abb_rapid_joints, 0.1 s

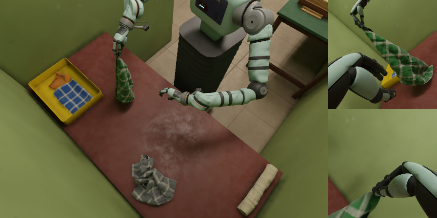R joints 55 35 -33 106 51 -81 61, 573 -72 474, 44 17 -88, 82 32 47, 0, tips 13 37 105, 19 38 104, 5 43 107. L joints 25 48 -25 97 113 -52 -36, 487 166 303, 23 -44 -87, -40 77 -50, 30, tips 13 -18 104, 18 -61 105, 3 -60 105. Torso joints 419. Base. Camera 794 507 1178, -27 -31 -91, -77 63 1
T_ROB_R: MoveAbsJ [54.6,34.9,-32.8,105.9,51.1,-81.2,61.1], vmax, fine, tool0;
T_ROB_R: g_MoveTo 0.0;
T_ROB_R: Set_thumb [12.6,37.3,105.2];
T_ROB_R: Set_index [19.4,37.7,104.0];
T_ROB_R: Set_middle [5.1,43.0,107.0];
T_ROB_L: MoveAbsJ [25.1,48.5,-25.3,97.3,113.4,-51.8,-36.5], vmax, fine, tool0;
T_ROB_L: g_MoveTo 30.1;
T_ROB_L: Set_thumb [12.7,-17.9,104.3];
T_ROB_L: Set_index [17.8,-60.8,105.2];
T_ROB_L: Set_middle [3.4,-60.4,105.5];
Set_torso [419.3];
Set_base [0.0,0.0,0.0];

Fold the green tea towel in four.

T_ROB_R: MoveAbsJ [54.6,34.9,-32.8,105.9,51.0,-81.2,61.0], vmax, fine, tool0;
T_ROB_R: Set_thumb [14.3,57.5,97.1];
T_ROB_R: Set_index [15.9,28.7,99.6];
T_ROB_R: Set_middle [4.3,32.7,101.7];
T_ROB_L: MoveAbsJ [25.2,48.4,-25.4,97.2,113.4,-51.8,-36.5], vmax, fine, tool0;
T_ROB_L: g_MoveTo 30.3;
T_ROB_L: Set_thumb [12.8,-17.7,104.4];
T_ROB_L: Set_index [17.8,-61.0,105.3];
Set_base [-20.3,58.0,1.8];
